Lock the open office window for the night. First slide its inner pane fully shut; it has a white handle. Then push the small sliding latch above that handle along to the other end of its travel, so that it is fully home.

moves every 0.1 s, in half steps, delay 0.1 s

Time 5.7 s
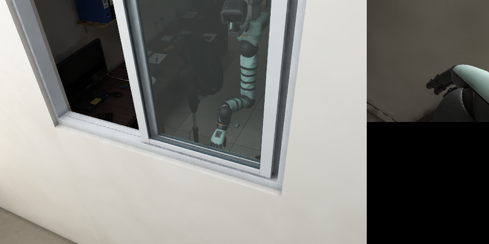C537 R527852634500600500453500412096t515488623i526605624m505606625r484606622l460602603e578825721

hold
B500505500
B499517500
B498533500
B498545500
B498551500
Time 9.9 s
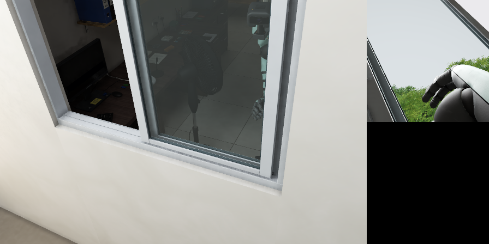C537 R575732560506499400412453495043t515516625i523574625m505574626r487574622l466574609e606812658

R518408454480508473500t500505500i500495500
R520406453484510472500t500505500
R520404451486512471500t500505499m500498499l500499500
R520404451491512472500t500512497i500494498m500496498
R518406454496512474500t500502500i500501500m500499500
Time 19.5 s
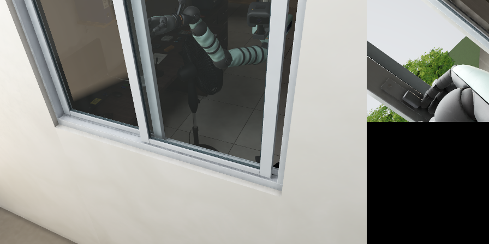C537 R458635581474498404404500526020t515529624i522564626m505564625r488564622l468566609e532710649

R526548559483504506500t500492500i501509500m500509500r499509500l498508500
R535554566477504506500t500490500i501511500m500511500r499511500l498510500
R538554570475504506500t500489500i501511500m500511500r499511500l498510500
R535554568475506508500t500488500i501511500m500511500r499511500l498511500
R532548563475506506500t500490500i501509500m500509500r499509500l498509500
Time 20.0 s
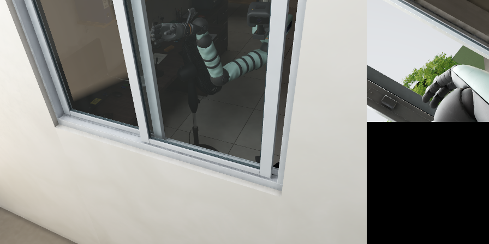C537 R466647598471481406405500530043t515518624i523576625m505576625r487577622l466577610e529738651

R524536547480504504500
R515524531489502504500
R507512515494500502500
hold
R500500500
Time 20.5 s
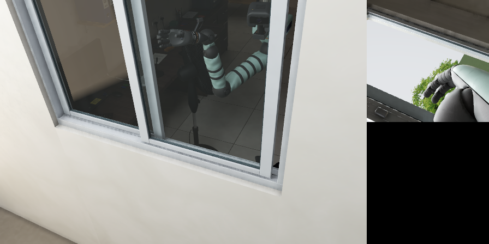C537 R472655609469466411406500533061t515509624i524585625m505585625r486585622l464586609e531755652

hold
hold
hold
hold
hold
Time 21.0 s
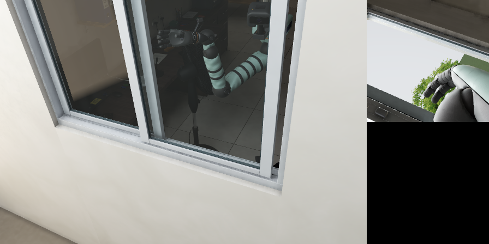C537 R472655609469466411406500533061t515509624i524585625m505585625r486585622l464586609e531755652

hold
hold
hold
hold
hold
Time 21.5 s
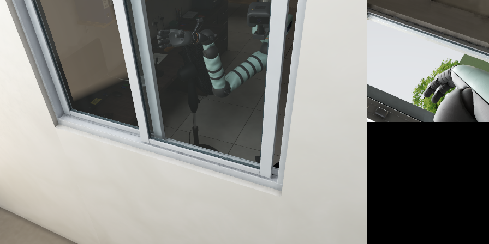C537 R472655609469466411406500533061t515509624i524585625m505585625r486585622l464586609e531755652

done
